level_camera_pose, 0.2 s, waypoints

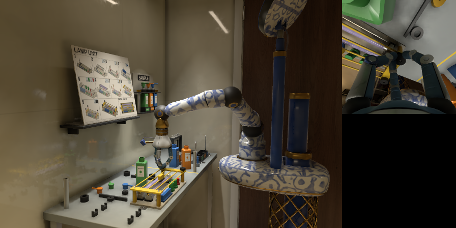R -41 354 1259, 0 100 -1, 34 1 94, 14, tips 0 -13 145, 15 8 146, -10 -12 138. Base. Camera 430, 0 8 100, 100 0 0
R490588565500600499534501594014t500500500i500500500m500500500 B500500500

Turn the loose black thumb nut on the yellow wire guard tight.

R490589566501600500534500594003i500502500m499502500 B500499500
